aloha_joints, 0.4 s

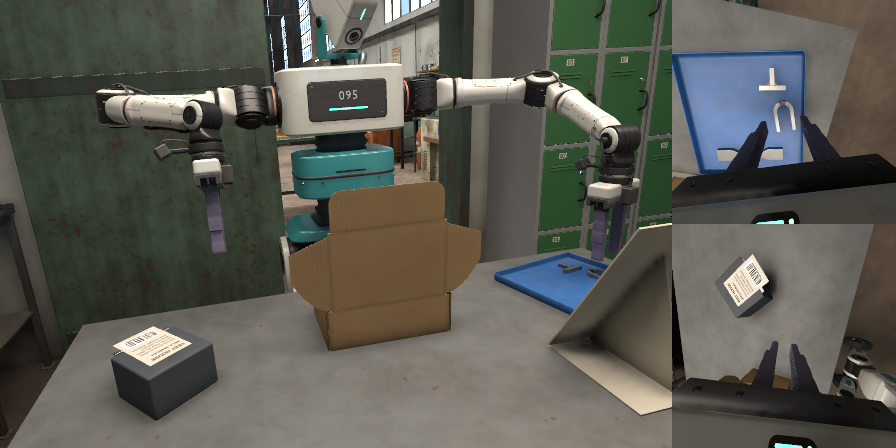R joints 119 82 -123 129 -101 74 -41, 398 -345 182, 27 0 -96, -96 2 -27, 22. L joints 94 70 -117 76 -82 68 24, 453 521 70, -1 0 -100, -33 94 0, 61. Torso joints 395. Base. Camera 1277 -293 460, -94 20 -28, 23 97 -6
[1.644, 1.213, -2.044, 1.330, -1.439, 1.192, 0.420, 0.48, 2.083, 1.432, -2.144, 2.253, -1.758, 1.290, -0.718, 0.17, 0.395, 0.000, 0.000, 0.000]

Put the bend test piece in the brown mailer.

[1.512, 1.151, -2.047, 1.237, -1.403, 1.070, 0.396, 0.48, 2.082, 1.423, -2.144, 2.250, -1.757, 1.289, -0.712, 0.17, 0.395, 0.000, 0.000, 0.000]
